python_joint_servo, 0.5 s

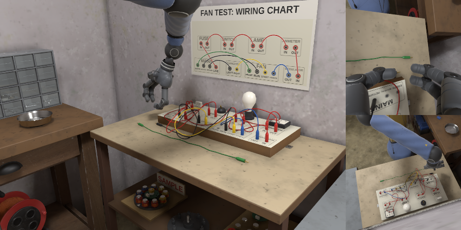R joints 75 22 -93 64 -68 14 58, 882 -33 111, -15 40 -91, 31 89 34, 30, tips 0 -27 158, 15 25 160, -15 26 160. Torso joints 921. Base. Camera -93 -909 496, 75 58 -32, 60 -80 -4
arm.servo_j([1.316, 0.386, -1.615, 1.120, -1.181, 0.249, 1.013])
arm.gripper.move(0.030)
arm.move_thumb(0.000, -0.027, 0.158)
arm.move_index(0.015, 0.025, 0.160)
arm.move_middle(-0.015, 0.026, 0.160)
torso.move(0.921)
base.move(0.000, 0.000, 0.000)

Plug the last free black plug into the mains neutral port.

arm.servo_j([1.376, 0.255, -1.814, 1.162, -1.233, -0.063, 0.968])
arm.move_index(0.015, 0.026, 0.160)
arm.move_middle(-0.015, 0.025, 0.160)
